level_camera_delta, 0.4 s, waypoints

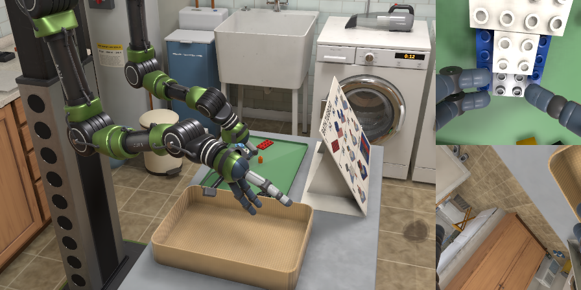R 88 618 838, 68 69 -22, -38 60 70, 126, tips 0 -75 146, 12 74 147, -12 74 147. L 35 839 1362, 4 100 -1, 99 -4 -15, 29, tips 0 23 128, 12 -24 130, -12 -23 130. Base. Camera 1676, -2 49 87, 100 3 0

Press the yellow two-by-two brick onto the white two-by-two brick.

R500500500t500500500i500500500m500500500 L499460501500500500502t500502501i500500500m500500500 B500500500
